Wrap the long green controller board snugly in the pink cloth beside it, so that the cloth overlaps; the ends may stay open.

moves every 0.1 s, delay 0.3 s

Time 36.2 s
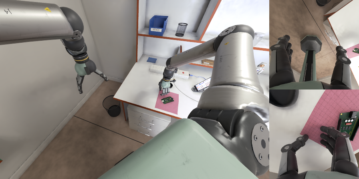C548 R563661381500600500532500405034t500474645i523525646m500526646r477525646e589534333 L442591337500600500585500553126t500576645i523426647m500426647r477426647e420506264

hold
Rt500502500i500498500m500498500r500498500
R501501498501501500500t500505500i500495500m500494500r500495500
Rr500495500
R501500498t500505500i500495500m500495500r500495500
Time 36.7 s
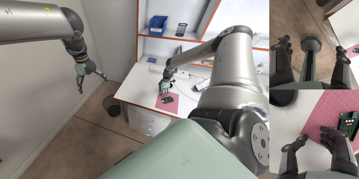C548 R563660381500600500532500405033t500474645i523525647m500525647r477524647e589534334 L442591337500600500585500553126t500576645i523426647m500426647r477426647e420506264

R501500498t500505500i500495500m500495500r500495500
Rt500505500i500495500m500495500r500495500
R501500497t500505500i500496500m500495500r500495500
Rt500505500i500496500m500495500r500495500
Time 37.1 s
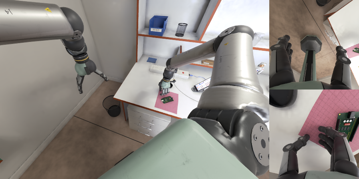C548 R563661381500600500531501405022t500479645i523519646m500519647r477519646e589534333 L442591337500600499585500553126t500576645i523426647m500426647r477426647e420506264

R500500497t500505500i500496500m500495500r500495500
R500500497t500505500i500496500m500495500r500496500
R501500497t500505500i500496500m500496500r500496500
R501501497t500505500i500496500m500496500r500496500
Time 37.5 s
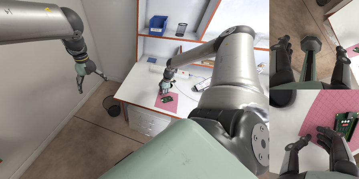C548 R563661380500600501531501405009t500485645i523513646m500513646r477512646e590534333 L442591337500600500585500553126t500576645i523426647m500426647r477426647e420506264

Rt500504500i500496500m500496500r500496500
R501500497t500504500i500496500m500496500r500496500
Rt500504500i500496500m500496500r500496500
Rt500504500i500496500m500496500r500496500
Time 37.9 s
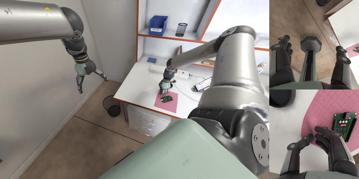C548 R563661380499600501531501405000t500491645i523509646m500508646r477508646e590534333 L442591337500600500585500553126t500576645i523426647m500426647r477426647e420506264

R501501498t500504500i500496500m500495500r500496500
Rt500505500i500496500m500494500r500495500
Rt500500499i500496500m500500499
R501501498t500502499i500500501m500498499r500499500
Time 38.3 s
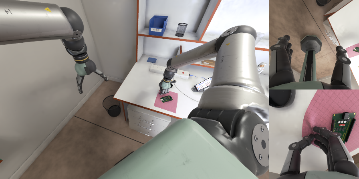C548 R563661380499600501531501405000t500493645i523505646m500506647r477504646e591534333 L442591337500600500585500553126t500576645i523426647m500426647r477426647e420506264

Rt500507497i500498499m500495498r500498499
Rt500511496i500497498m500492498r500497498
Rt500512495i500496498m500491497r500496498
hold
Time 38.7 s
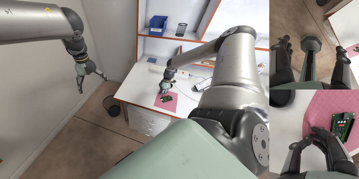C548 R563660380499600501531501405000t500494645i523501645m500507647r477499645e591534333 L442591337500600499585500553126t500576645i523426647m500426647r477426647e420506264

Ri500498499
hold
R501499497499500499500
R502491494
R503483490499500499500
R504477484
R507478478
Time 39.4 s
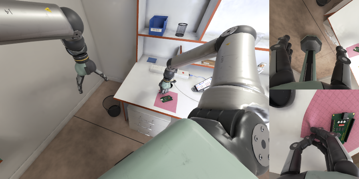C548 R564660379500600500531500405000t500495645i523499644m500508648r477497645e591533332 L442591337500600499585500553126t500576645i523426647m500426647r477426647e420506264

R509485474
R510492472
R510499472
R508504473t500500499i500505502m500495498r500506502
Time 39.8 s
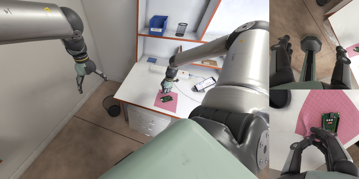C548 R566652372500600500531500405000t500496645i523499644m500508648r477497645e600529325 L442591337500600499585500553126t500576645i523426647m500426647r477426647e420506264

R507507475
R506507480t500501499i500504502r500505501
R504504488t500503499i500501500m500494498r500502500
R501500495m500495498
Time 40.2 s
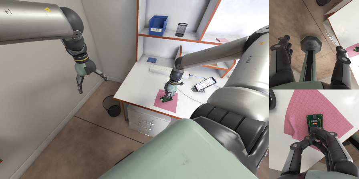C548 R570652360500600499531499405000t500495645i523500645m500508648r477499645e607530318 L441591337500600499585500553126t500576645i523426647m500426647r477426647e420506264

hold
hold
hold
hold
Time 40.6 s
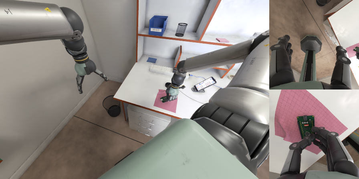C548 R571654357500600499531499405000t500494645i523502646m500507648r477503646e608530317 L441591337500600499585500553126t500576645i523426647m500426647r477426647e420506264

Rm500496498
Rt500503498
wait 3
R500499500
R496499509t500500499i500502501m500498499r500502501
R492498519t500492500i500510501m500506499r500510501
R490498525t500484500i500516501m500510499r500516501
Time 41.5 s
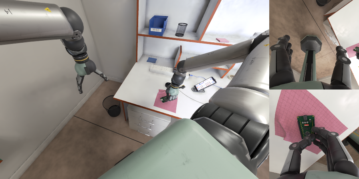C548 R571654357501600499531499405000t500494645i523502646m500508648r477503646e608530317 L441591337500600500585500553126t500576645i523426647m500426647r477426647e420506264

R489498529501500500500t500483500i500515500m500510499r500515500
R488498530i500513500m500512500r500513500
R488498529t500493500
R488501527m500505500r500504500
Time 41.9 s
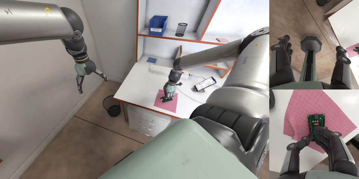C548 R567654368501600499531499405015t500483645i523515646m500515646r477515647e602532324 L441591337500600500585500553126t500576645i523426647m500426647r477426647e420506264

R490505524
R494511514
R498515504
R500513499
